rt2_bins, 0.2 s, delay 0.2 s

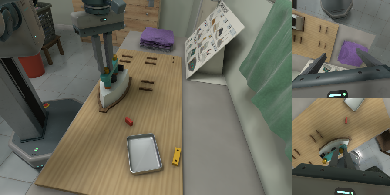R 407 -419 158, 0 -1 -100, -92 -39 0, 19. L 660 -14 263, 0 0 -100, 0 100 0, 128. Base. Camera 394 -882 448, 24 69 -68, 96 -28 6

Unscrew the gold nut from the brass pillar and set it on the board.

0 128 128 128 128 128 128 194 128 128 128 128 128 128 0 128 128 128
